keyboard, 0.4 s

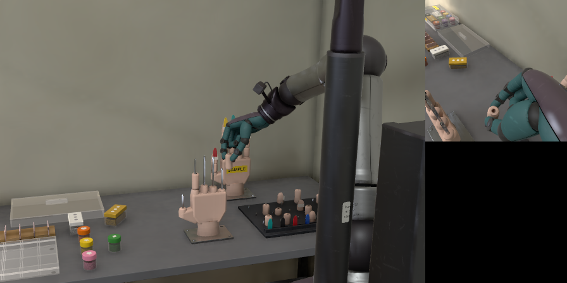R 48 429 1420, -34 87 -36, -73 0 68, 4, tips 15 34 124, 15 62 125, 7 44 64, -10 41 57, -22 41 52. Camera 616, 0 27 96, 100 -1 0

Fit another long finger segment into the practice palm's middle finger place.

> a40 r53 s54 x4 middle 0 1 -1 ring 0 1 -1
